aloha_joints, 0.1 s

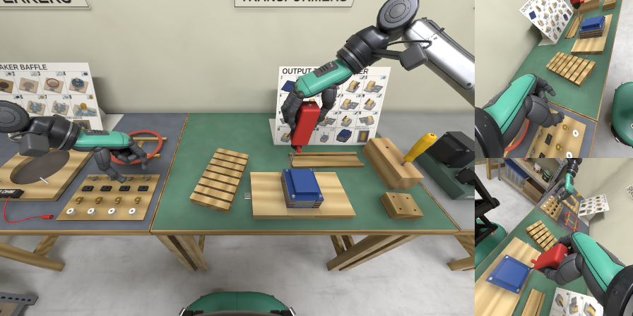R joints 78 51 -55 95 108 -88 -46, 475 -162 261, -1 -1 -100, 0 100 -1, 36, tips 15 22 124, 20 73 125, 4 73 125, -12 66 122, -28 67 109. L joints 9 57 8 121 85 -83 -14, 402 264 165, -12 -12 -99, -71 70 1, 26, tips 15 -18 125, 15 -75 126, 6 -43 74, -10 -40 66, -22 -39 60. Torso joints 281. Base. Head 0 42. Camera 122 0 516, 68 0 -73, 0 -100 0
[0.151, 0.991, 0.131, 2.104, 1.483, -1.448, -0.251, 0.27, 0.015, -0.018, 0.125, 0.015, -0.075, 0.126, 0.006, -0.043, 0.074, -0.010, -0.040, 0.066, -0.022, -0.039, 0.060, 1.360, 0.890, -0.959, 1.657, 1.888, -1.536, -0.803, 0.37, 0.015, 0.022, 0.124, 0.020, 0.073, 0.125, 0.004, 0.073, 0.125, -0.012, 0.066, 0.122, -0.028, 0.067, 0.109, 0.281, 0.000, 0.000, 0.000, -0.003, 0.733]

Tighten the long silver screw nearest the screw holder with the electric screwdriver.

[0.148, 0.991, 0.134, 2.108, 1.483, -1.448, -0.250, 0.27, 0.015, -0.018, 0.125, 0.015, -0.075, 0.126, 0.006, -0.043, 0.074, -0.010, -0.040, 0.066, -0.021, -0.039, 0.060, 1.345, 0.979, -0.918, 1.742, 1.936, -1.553, -0.788, 0.22, 0.017, 0.054, 0.113, 0.020, 0.052, 0.119, 0.005, 0.060, 0.121, -0.012, 0.066, 0.122, -0.028, 0.067, 0.109, 0.281, 0.000, 0.000, 0.000, -0.003, 0.733]
